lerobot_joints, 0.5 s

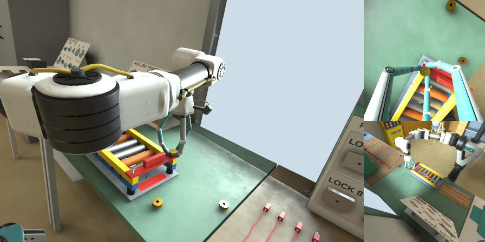R joints 100 60 -86 82 -89 98 13, 585 -367 91, 0 0 -100, -99 -14 0, 22, tips 0 -16 198, 18 0 198, -10 16 198. Torso joints 281. Base. Camera 195 -814 453, 62 68 -38, 77 -61 16
{"j1.pos": 99.8, "j2.pos": 60.5, "j3.pos": -86.3, "j4.pos": 81.6, "j5.pos": -89.3, "j6.pos": 97.6, "j7.pos": 13.4, "grip.pos": 13, "thumb_x.pos": 0.0, "thumb_y.pos": -15.7, "thumb_z.pos": 198.0, "index_x.pos": 17.7, "index_y.pos": 0.5, "index_z.pos": 198.2, "middle_x.pos": -9.9, "middle_y.pos": 16.2, "middle_z.pos": 198.5, "t1.pos": 281.5, "forward.pos": 0.0, "left.pos": 0.0, "turn_left.pos": 0.0}

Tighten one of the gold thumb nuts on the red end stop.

{"j1.pos": 99.6, "j2.pos": 60.5, "j3.pos": -85.8, "j4.pos": 82.0, "j5.pos": -89.5, "j6.pos": 97.8, "j7.pos": 31.7, "grip.pos": 3, "thumb_x.pos": 0.0, "thumb_y.pos": 3.7, "thumb_z.pos": 191.3, "index_x.pos": -15.3, "index_y.pos": 9.1, "index_z.pos": 187.9, "middle_x.pos": 4.7, "middle_y.pos": -20.7, "middle_z.pos": 185.4, "t1.pos": 281.5, "forward.pos": 0.1, "left.pos": -0.3, "turn_left.pos": 0.0}
